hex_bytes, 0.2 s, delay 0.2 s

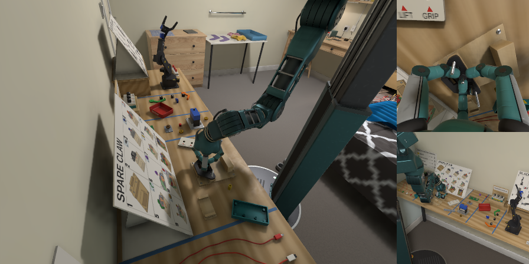R 55 539 456, 2 100 0, 76 -1 -65, 14, tips 0 -15 136, 13 7 136, -13 8 136. Base. Camera 565, 3 64 77, 100 -5 0

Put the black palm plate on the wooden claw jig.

800800800800800800D0E8008008007FC7F3800800800800800800800
